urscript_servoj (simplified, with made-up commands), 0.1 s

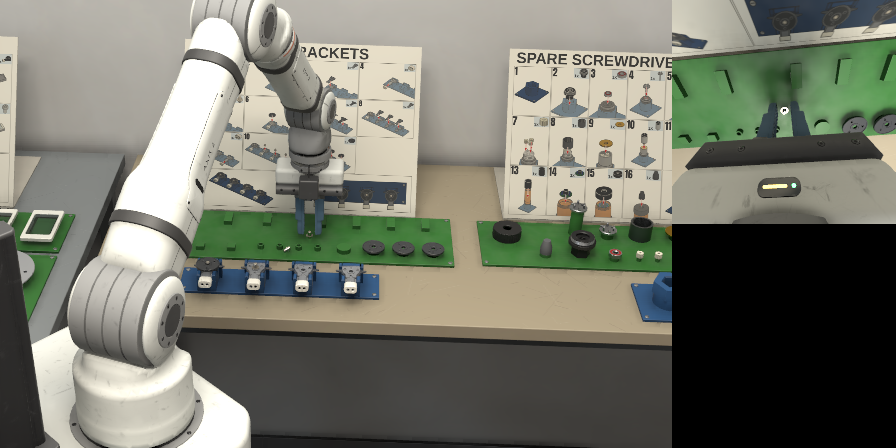R joints -24 47 91 0 42 -18, 604 245 20, 1 0 -100, 68 -74 1, 18. Torso joints 480. Base. Camera -545 -913 1024, 62 59 -52, 70 -71 2
servoj([-0.4252, 0.8159, 1.5851, -0.0048, 0.7334, -0.3151])
rq_move(213)
set_torso([0.480])
set_base([0.000, 0.000, 0.0000])

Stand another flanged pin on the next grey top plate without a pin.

rq_move(254)
